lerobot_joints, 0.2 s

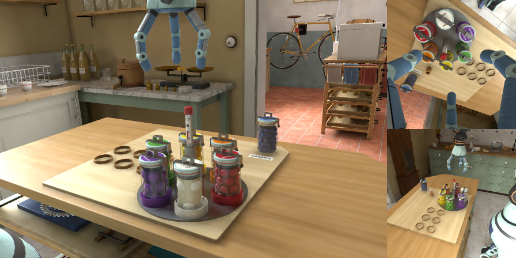R joints 22 3 105 3 67 -113, 387 -143 307, 2 2 -100, -1 100 2, 99, tips 0 -58 147, 50 29 147, -50 29 146. Torso joints 318. Base. Camera -143 -511 366, 81 51 -30, 52 -85 -4
{"j1.pos": 21.8, "j2.pos": 2.9, "j3.pos": 105.2, "j4.pos": 3.2, "j5.pos": 67.4, "j6.pos": -113.3, "grip.pos": 70, "thumb_x.pos": 0.0, "thumb_y.pos": -57.5, "thumb_z.pos": 146.8, "index_x.pos": 49.7, "index_y.pos": 28.9, "index_z.pos": 146.8, "middle_x.pos": -49.6, "middle_y.pos": 28.9, "middle_z.pos": 146.4, "t1.pos": 318.3, "forward.pos": 0.0, "left.pos": 0.0, "turn_left.pos": 0.0}

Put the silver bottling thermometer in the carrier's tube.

{"done": true}
